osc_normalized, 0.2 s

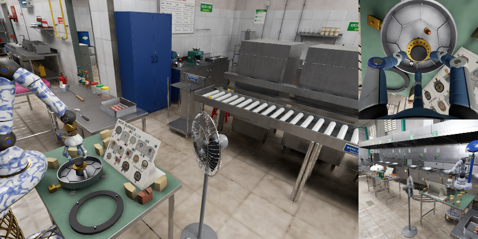R 284 -205 153, 0 -1 -100, 92 -39 0, 57, tips 0 -36 147, 31 18 147, -32 19 147. Base. Camera -373 -1114 880, 83 35 -44, 40 -92 3

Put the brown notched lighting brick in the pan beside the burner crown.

[0.000, 0.000, 0.000, 0.000, 0.000, 0.000, 0.19, 0.000, 0.000, 0.000, 0.000, 0.000, 0.000, 0.000, 0.000, 0.000, -0.062, -0.062, -0.021]
